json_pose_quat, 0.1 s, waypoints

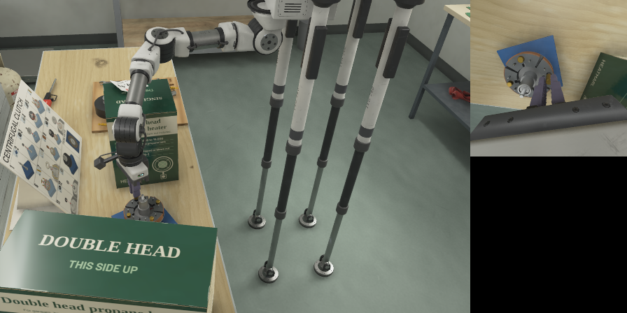R 675 433 116, 0 0 -100, 49 -87 -1, 10. Base. Camera 556 1378 1035, -14 -76 -64, -99 13 6
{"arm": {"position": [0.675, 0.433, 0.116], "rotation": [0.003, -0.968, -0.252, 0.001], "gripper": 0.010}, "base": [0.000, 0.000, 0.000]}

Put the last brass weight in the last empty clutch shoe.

{"arm": {"position": [0.675, 0.433, 0.104], "rotation": [0.000, -0.968, -0.251, 0.003], "gripper": 0.000}}
